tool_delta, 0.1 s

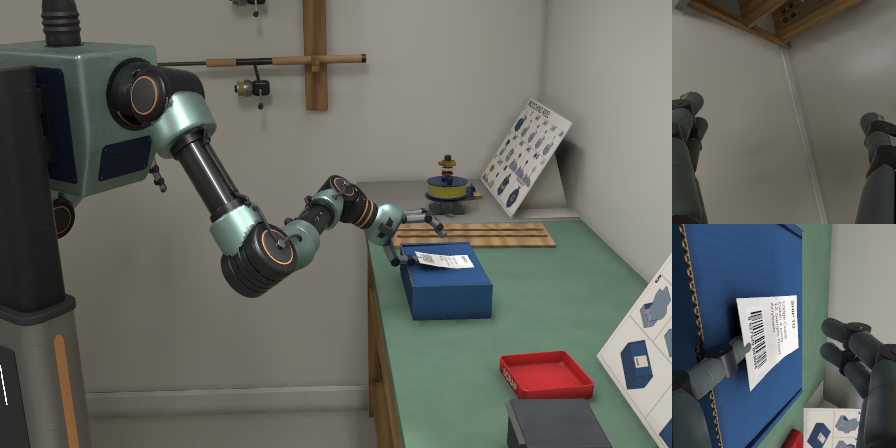R 179 553 1513, 82 53 23, 53 -85 3, 58, tips 0 -36 142, 12 39 147, -12 39 147. L -425 465 1916, 43 80 42, -26 55 -79, 126, tips 0 75 145, 12 -74 146, -12 -74 146. Base. Camera 664, -1 31 95, 100 2 0

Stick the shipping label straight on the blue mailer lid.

R498493503501499500530t500472499i500503500m500502500 L501500501500500500500t500500500i500500500m500500500
